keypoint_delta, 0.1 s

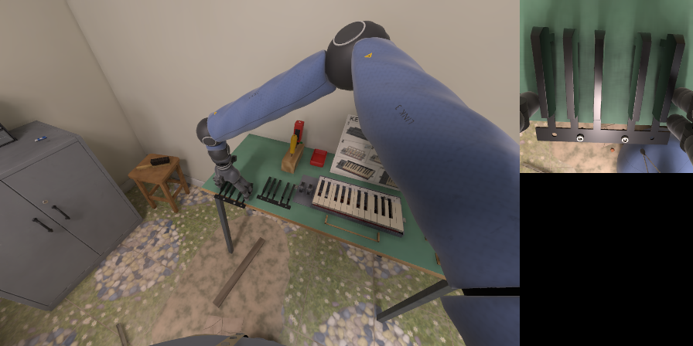R -127 676 600, 9 98 16, 91 -1 -42, 133, tips 0 -79 177, 15 76 178, -15 77 178. Base. Camera 705, 0 69 73, 100 1 0

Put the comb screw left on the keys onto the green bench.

R500491499504499498495499501t500501500i500499500m500500500 B500500500
